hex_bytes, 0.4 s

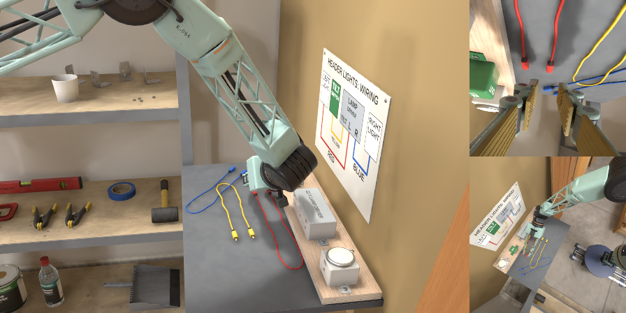R 62 624 1071, -16 57 81, -98 0 -20, 32. Camera 689, 0 46 89, 100 0 0

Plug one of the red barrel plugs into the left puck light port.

82F7F68557F17FA80BD0F
